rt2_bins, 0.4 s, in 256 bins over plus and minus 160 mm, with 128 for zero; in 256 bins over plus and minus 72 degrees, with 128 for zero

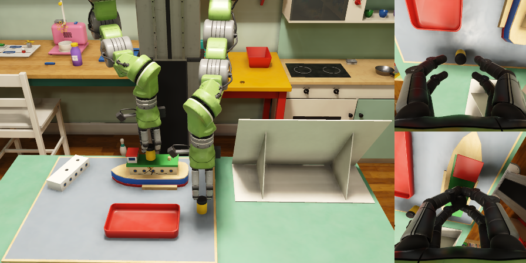R 446 -25 908, 0 0 -100, -95 -31 0, 0, tips 21 -3 145, 18 8 145, -18 4 145, -18 -8 145. L 597 137 878, 0 0 -100, -100 -3 0, 51, tips 19 33 147, 18 -33 147, -18 -34 146, -18 33 147. Base. Camera 1451 144 1585, -85 -2 -52, -2 100 0

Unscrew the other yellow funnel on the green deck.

0 128 128 128 128 128 210 254 128 128 128 128 128 128 128 128 128 128 128 128 128 128 128 128 128 128 153 128 128 128 128 128 128 128 128 128 128 128 128 128 128 128
